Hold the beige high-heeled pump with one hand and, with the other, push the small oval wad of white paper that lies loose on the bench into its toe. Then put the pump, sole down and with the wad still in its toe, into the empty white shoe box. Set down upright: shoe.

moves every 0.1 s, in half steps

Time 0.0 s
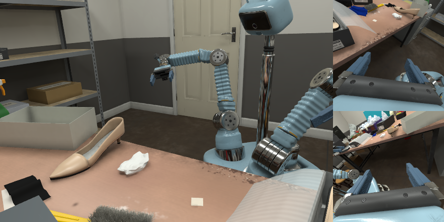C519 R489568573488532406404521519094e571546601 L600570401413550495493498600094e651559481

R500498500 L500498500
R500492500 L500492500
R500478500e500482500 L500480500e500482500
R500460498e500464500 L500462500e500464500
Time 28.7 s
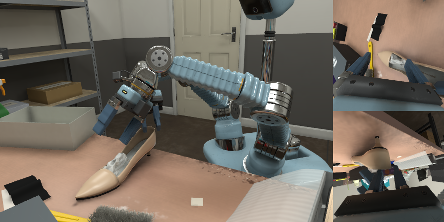C519 R485569417518552417598500521029e524551529 L460566397442576471543559568094e568552411

R505496506492480501500
R506496504496488500500
hold
hold
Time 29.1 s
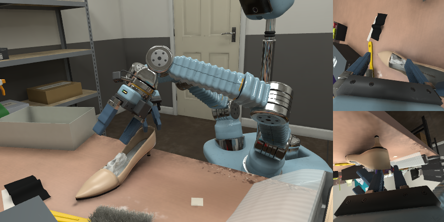C519 R486569417524551417596500528029e521555528 L460566397442576471543559568094e568552411

hold
R502500500498498500500
R504506498498494500500
R504510498500492500500
R506512499500490500500
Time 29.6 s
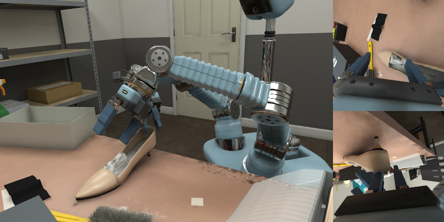C519 R486571417527550418595500531029e520557527 L460566397442576471543559568094e568552411

R504510500
R502508500
R502502502
hold
hold
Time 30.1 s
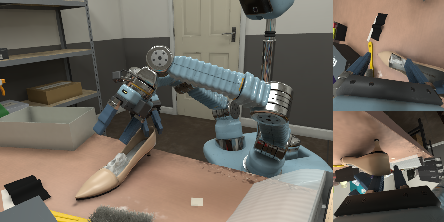C519 R487572416529550418594501534030e519558526 L460566397442576471543559568094e568552411

R502502502502500500470
hold
R502500502500500500500
R504500502
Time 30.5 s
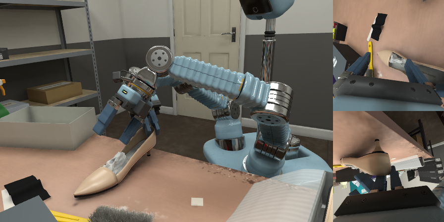C519 R486572417529550419594501534015e519558526 L460566397442576471543559568094e568552411

hold
hold
L506496497500494502500
L513498493500488502500
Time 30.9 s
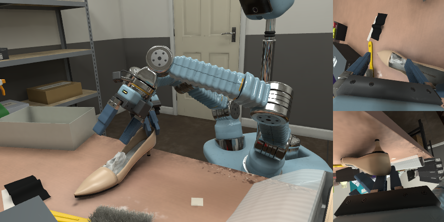C519 R486572417528550418594501534015e519558526 L460566396442576470542559569094e568552411

L519504488500482500500
L521510484498478498500
L517520489494482496500
L508526497493490493500
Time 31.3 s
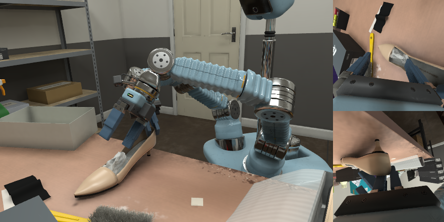C519 R486572417528550418594501534015e519558526 L464569393447576462533560573094e571550412

L500528498493494493500
L496526496492498495500
L491520489492500499500
L485512483492498501500
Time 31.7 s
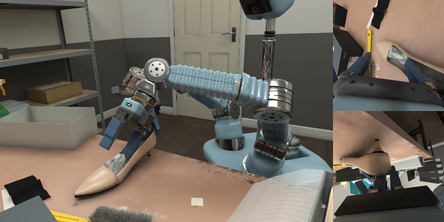C519 R486572417528550418594501534015e519558526 L463575392451575456534563570094e569551412

L484508479492498503500
L482506476492498505500
L482506472494498505500
L482506472494498505500
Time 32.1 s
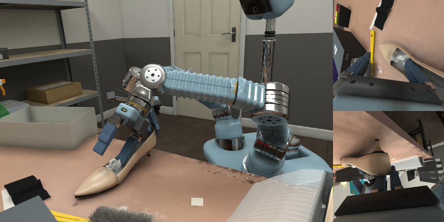C519 R486572417529551419594501534015e519559525 L459577388449572453531566568094e567553411

L486506477494498503500
L492504481494498503500
L495500488494498503500
hold
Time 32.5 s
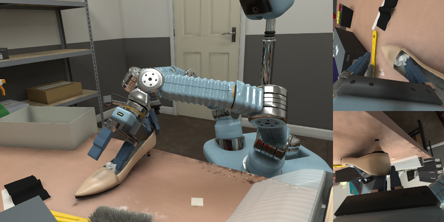C519 R486572417529551419594501534015e519559525 L457578385448570451530568567094e566554410

L500498496
hold
hold
L500498496496500502500
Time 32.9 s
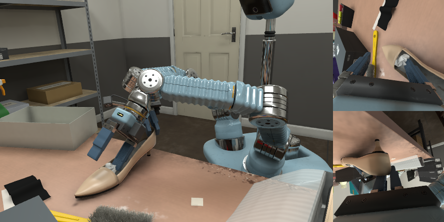C519 R486572417529551419594501534015e519559525 L457578384448570450529569566094e566554410

L499498492494498503500
L495498484489496507500
L494498479487496509500
L492500475485496509500
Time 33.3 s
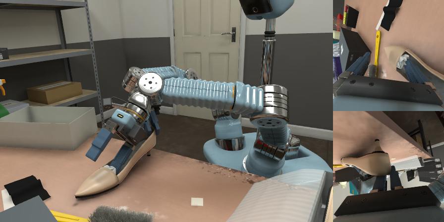C519 R486572417529551419594501534015e519559525 L456578382446565446525573563094e566554410

L492498475485496509500
L492498475487496507500e493512491
L492498473490496505500
L490498471492498505500
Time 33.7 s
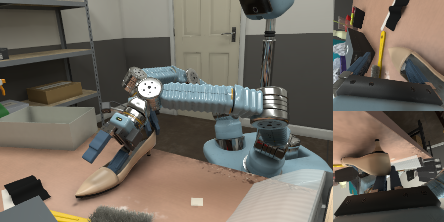C519 R487572417529551419594501535015e519559525 L454578379445559441521578559094e566555409

L490496473492498505500
R502500502 L490496473490498505500
L488498473490498505500
L490500473
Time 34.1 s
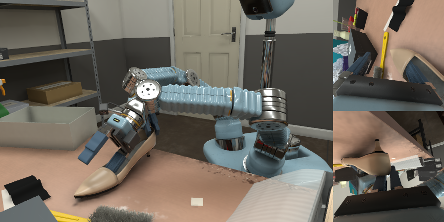C519 R486572416529550418594502534015e519559525 L453578376444557440520580557094e565556409

L492500473492496505500
L496500480494496505500
R505500508 L499500488496496504500
L508498503498498500500
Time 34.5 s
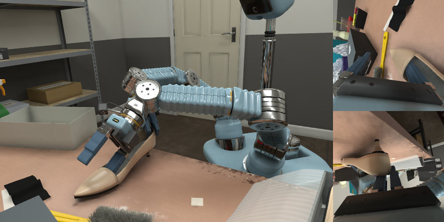C519 R486572416529550418594502535014e519559525 L453578376445558440520579558094e565556409

L517496517502500498500
L522484530510502497500
L521472532516502495500
L516460525520504496500
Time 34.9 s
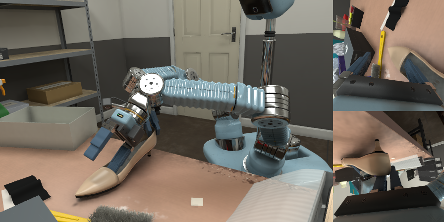C519 R487572416529550418594501534014e519558526 L456576380446563445523574563094e567554410

L513454517522504496500
L509460511520504498500
L507472509514504499500
L504484504
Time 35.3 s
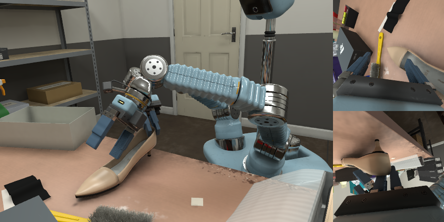C519 R487572416529550418594501534014e519558526 L458568383445571456527565571094e566553411

hold
hold
hold
R502500504502500500513
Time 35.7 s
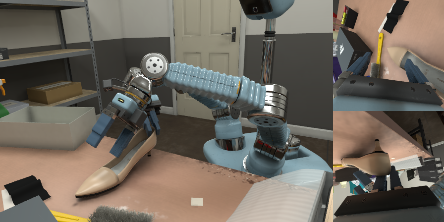C519 R487572416529550418594501534014e519558526 L458568383445571456527564572094e566553411

hold
hold
hold
R500496504 L503496506502498502488
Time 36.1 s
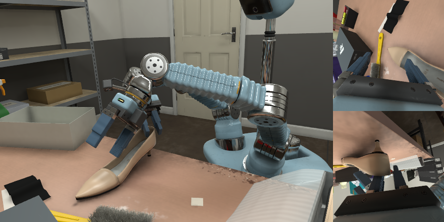C519 R487572417529551419594501534028e519558526 L458568383445571456527564572092e566553411

R499492506 L505496510504494504500
R499482512 L509494517505488508500
R496470520 L514492523509480513500
R493462532 L520492530511476515500
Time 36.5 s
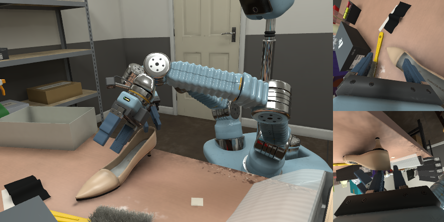C519 R486569419529551419594501534027e519558526 L460567387445570454514562577082e568551412

R494460544 L521494532513474517500
R499462560 L521494534515472517500
R510470575e516446570 L521492534515472517500
R519478588 L521492534514472519500
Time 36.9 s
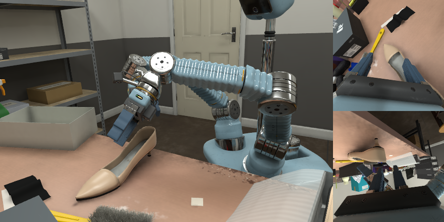C519 R486562432529550419594501534027e521550537 L464567393446567450490554583082e573547414

R524484596 L521492532514472519500
R528488601 L521494532515472517500e511488511
R529490603 L521494534515472517500e507490511
R530490601 L521492534515472517500
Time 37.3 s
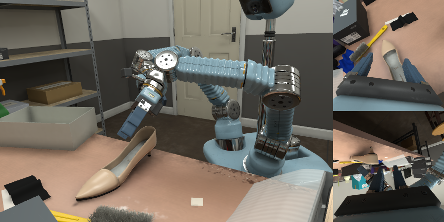C519 R491560453528550418594501533027e528538557 L468566400447566446466542584082e576543417

R530488601 L521494534515472517500
R530488601 L521494534513472517500
R530488601 L521494532512474519500
R530490601 L521494532514474519500
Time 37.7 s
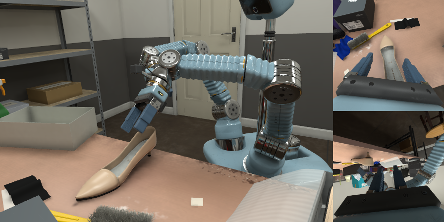C519 R497558474528550418594501533027e538532574 L472565406450564442445528579082e579540421

R529490603 L523494534515472517500
R528490599 L521494534515472517500
R526488597 L521494534515472517500
R523490578 L521494532513472517500
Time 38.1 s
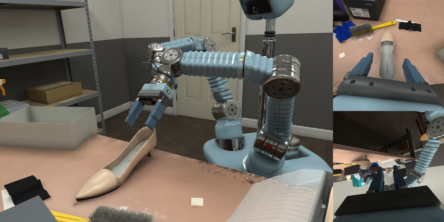C519 R502557494528550418594501533027e550529586 L477565413454564439427512567082e579537425

R517492558 L522494530513474517500
R509494535 L518496526511478515500
L514496519509484511500
L509498511506490504500
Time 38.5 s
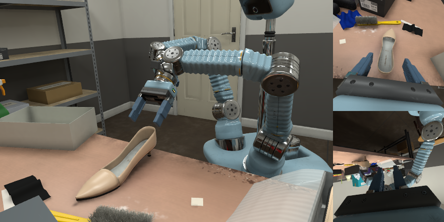C519 R504556500529550419594501534027e555529589 L480564418457564437418500557082e580536427

hold
R502498500
hold
hold
L500502498
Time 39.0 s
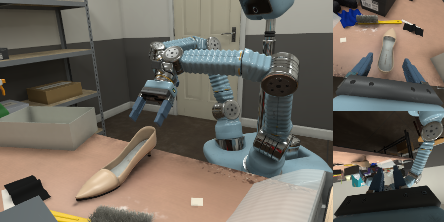C519 R504556500529551419594501534027e555529589 L480564418457564437417500556082e579536427

L497510494
L495520488500502500500
L491528483
L490530479500504500500e495510484
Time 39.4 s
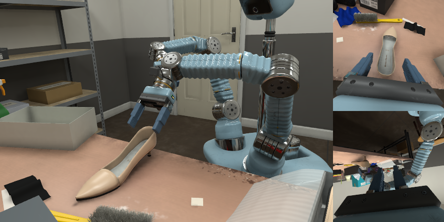C519 R504556500529551419594501534027e555529589 L478570415457565437418500557082e579537426

L490532479e494512481
L492526481
L491520485
L493512489
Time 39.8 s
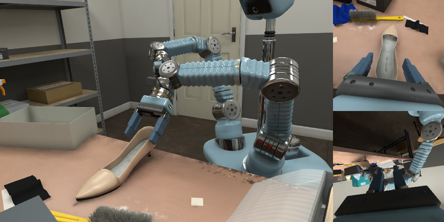C519 R504556500529551419594501534027e555529589 L476575411456565438418500558082e578539423

L497506494
L498500498
hold
hold
L502496500500500502460
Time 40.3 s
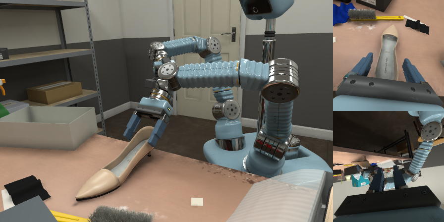C519 R504556500529551419594501534027e555529589 L475576411456565438418500558082e577540422

L502496500500500502460
L502496500500500500460
L502498500500500500460
L502498500500500500490
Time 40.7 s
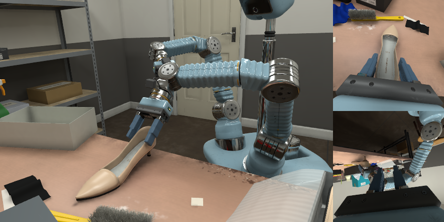C519 R504556500529551419594501534027e555529589 L475576411456564438418500558057e578539422

L502498500500500500490
L502498500498500500490
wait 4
L502496500
L502492500
L502486500
L502480502500500500500
